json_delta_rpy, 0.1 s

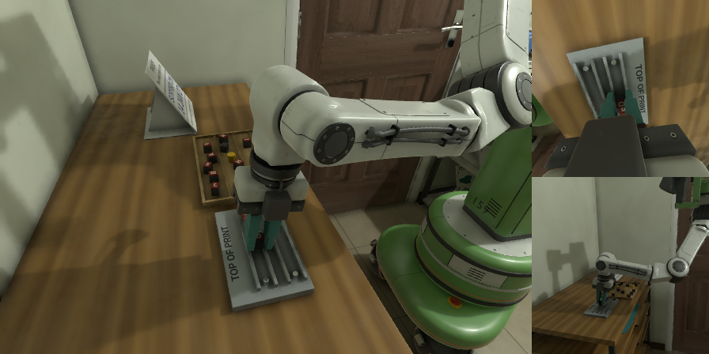R 811 301 47, 16 1 -99, 98 7 16, 19. Base. Camera 863 634 412, -15 -79 -59, -98 18 0

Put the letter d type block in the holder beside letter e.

{"arm": {"position": {"x": 1.0, "y": -0.6, "z": -1.9}, "rotation": {"roll": -0.1, "pitch": 1.8, "yaw": 0.1}, "grip": 0.14}}
